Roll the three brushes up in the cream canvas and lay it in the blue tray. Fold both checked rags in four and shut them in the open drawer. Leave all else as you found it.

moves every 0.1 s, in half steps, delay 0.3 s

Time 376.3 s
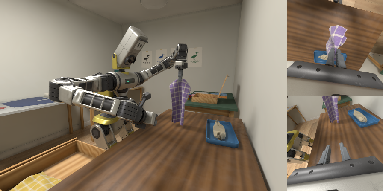C510 R509556413543545578588500452029e418517394 L564515509500600501551500586007e553482576

L492520483
L488524478497500501500
L487526475496498502500
L487528473496500502500
L486528470494500501500
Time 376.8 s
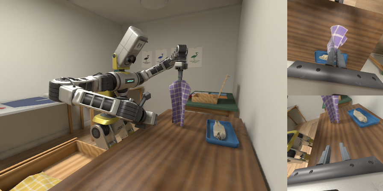C510 R509556413543545578588500452029e418517394 L563517507499600499551501586007e554483576

L482528465493500503500
L480528464495500504500
L480528461493500503500
L478528460493500503500e502504478
L477528457493500503500
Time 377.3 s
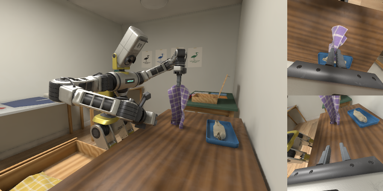C510 R509556413543545578588500452029e418517394 L559525499497600495551506586007e556486572

L477528454493500503500
L477530454493500503500
L476530456492500505500
L476530456492500505500
L477532454493500503500
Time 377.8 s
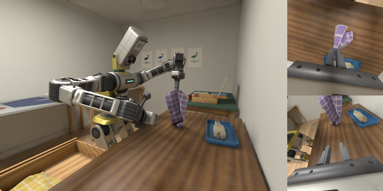C510 R509556413543545578588500452029e418518394 L553533487494599490551512585007e557488564

L477532454493500503500
L478532456493500503500e500510469
L477532457493500503500
L477530457493500503500
L478530460493500503500
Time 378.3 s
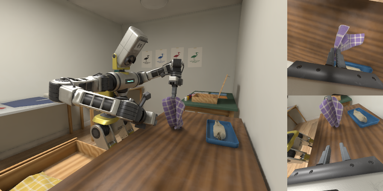C510 R509556413543545578588500452029e418517394 L546542475491598483550519584007e558493556

L478530460493500503500
L480530461
L481528462496498502500
L482526465
L484524469497500501500
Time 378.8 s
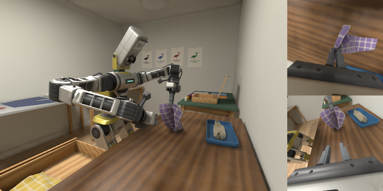C510 R509556413543545578588500452029e418517394 L539551463488597478550525583007e558497547

L483524470497500501500e493510474
L485522471497500501500e492506476
L486518474497500501500
L490516479497500501500
L494510487
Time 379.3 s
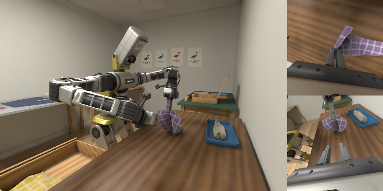C510 R509556413543545578588500452029e418517394 L534558453487596475549528583007e556501538

L498504496
hold
hold
hold
hold
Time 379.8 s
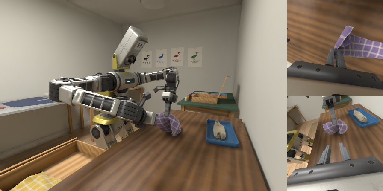C510 R509556413543545578588500452029e418517394 L532562449486596474549530582007e554503534

hold
L505486510503500499500
L512472522506500499500
L515464529506500499500
L516464531504500498500
L516462531505500496500
L516460534507500497500
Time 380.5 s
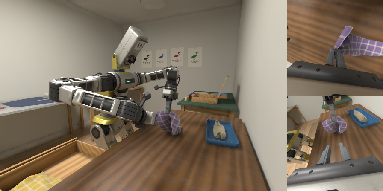C510 R509556413543545578588500452029e418517394 L534558452487596476549527583007e555501535

L520460536508500498500
L520458539507500497500e499470528
L520456539507502497500
L523454543508502495500
L523454546508502495500
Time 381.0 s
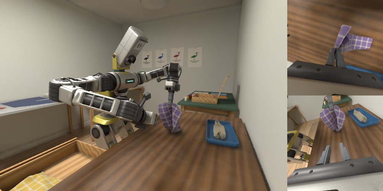C510 R509556413543545578588500452029e418517394 L539547461490598481549521584007e556495542

L524452548509506496500
L523448553509512496500
L525444558509514494500
L524442563509516494500e493472541
L524442563509518494500e491472540
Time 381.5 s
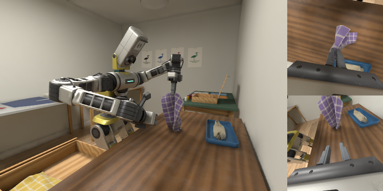C510 R509556413543545578588500452029e418517394 L545533474493599489554513583007e556488551

L521450561509520494500
L517460556509520494500
L510476547508524495500
L506488539505528496500
L503494533504532498500e494494527
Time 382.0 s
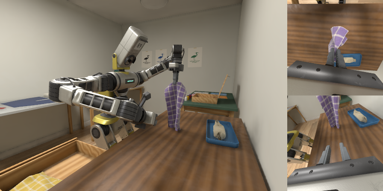C510 R509556413543545578588500452029e418517394 L552518491498600497568504573007e554482562

L500496531503534499500e491486530
L495494530500536500500e495494530
L494496532500536500500e499506528
L493498529500536500500e500510526
L492496528500536500500e494498527
